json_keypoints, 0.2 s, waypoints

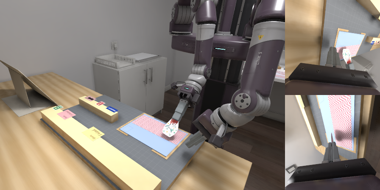R 429 59 92, 74 3 -67, -67 -5 -74, 0. L 497 158 71, 8 -54 -84, 4 -84 55, 0. Base. Camera 923 337 438, -66 -62 -42, -69 72 2
{"right": {"points": [340.1, 55.2, 172.6, 436.2, 59.1, 100.0, 422.6, 58.2, 84.9]}, "left": {"points": [487.7, 223.6, 171.5, 497.2, 150.0, 76.6, 496.3, 166.7, 65.7]}, "base": [0.0, 0.0, 0.000]}

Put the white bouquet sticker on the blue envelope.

{"right": {"points": [337.6, 55.3, 153.6, 433.5, 59.3, 80.9, 420.1, 58.7, 66.0]}, "left": {"points": [491.1, 191.0, 166.4, 500.6, 117.5, 71.5, 499.7, 134.3, 60.6]}, "base": [0.1, 0.2, 0.000]}
